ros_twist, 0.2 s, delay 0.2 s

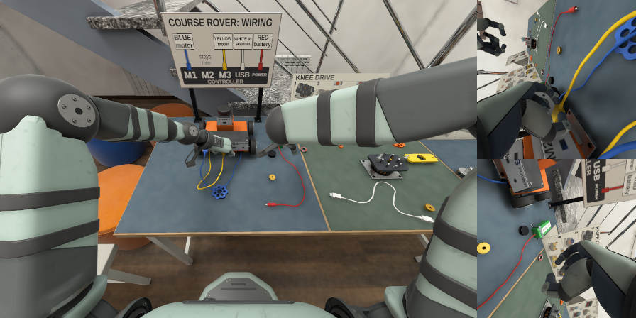R 506 -179 173, 0 -48 -88, 100 -1 1, 11, tips 14 23 91, 14 56 92, 5 36 62, -9 34 55. L 575 57 74, 47 0 -88, 1 100 0, 6, tips 16 -26 90, 20 -51 91, 5 -38 53, -9 -36 47. Base. Head 0 49. Camera 132 1 546, 66 0 -75, 0 -100 0

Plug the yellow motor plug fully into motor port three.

right_twist: {linear: {x: -0.001, y: -0.004, z: 0.000}, angular: {x: 0.00, y: 0.00, z: 0.00}}
right_gripper: {position: 0.011}
right_thumb: {thumb_x: 0.000, thumb_y: 0.000, thumb_z: 0.000}
right_index: {index_x: 0.000, index_y: 0.000, index_z: 0.000}
right_middle: {middle_x: 0.000, middle_y: 0.000, middle_z: 0.000}
right_ring: {ring_x: 0.000, ring_y: 0.000, ring_z: 0.000}
left_twist: {linear: {x: 0.000, y: -0.002, z: 0.001}, angular: {x: 0.00, y: 0.00, z: 0.00}}
left_gripper: {position: 0.000}
left_thumb: {thumb_x: 0.005, thumb_y: -0.014, thumb_z: -0.010}
left_index: {index_x: 0.008, index_y: 0.016, index_z: -0.010}
left_middle: {middle_x: 0.000, middle_y: 0.000, middle_z: 0.000}
left_ring: {ring_x: 0.000, ring_y: 0.000, ring_z: 0.000}
cmd_vel: {linear: {x: 0.000, y: 0.000}, angular: {z: 0.00}}
head: {pan: 0.00, tilt: 0.00}
